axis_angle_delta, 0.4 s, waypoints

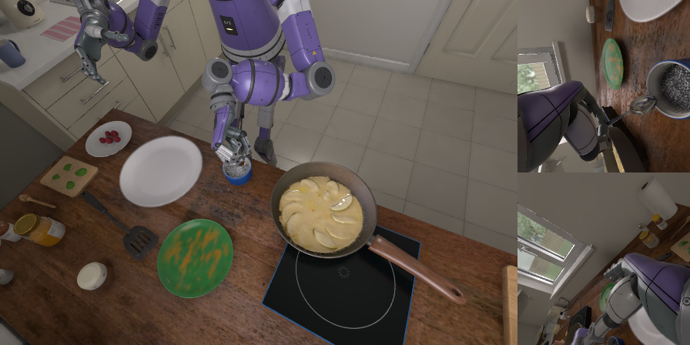R 461 -68 1195, 16 98 -11, 95 -18 -26, 96, tips 15 -12 123, 21 106 124, 4 106 125, -13 107 122. L 495 303 1003, 12 82 -56, -98 19 8, 0, tips 18 -37 106, 19 -52 107, 7 -44 67, -10 -42 59. Camera 777 532 1508, -44 -31 -85, -45 89 -9

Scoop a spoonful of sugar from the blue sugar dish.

right position: 0.0 0.0 0.0
left position: 1.6 -0.8 -1.1; rotation: 0.47 0.66 -0.58 9.5; thumb: 0.1 -0.4 -0.2; index: 0.0 0.3 -0.1; middle: 0.0 0.0 0.0; ring: 0.0 0.0 0.0
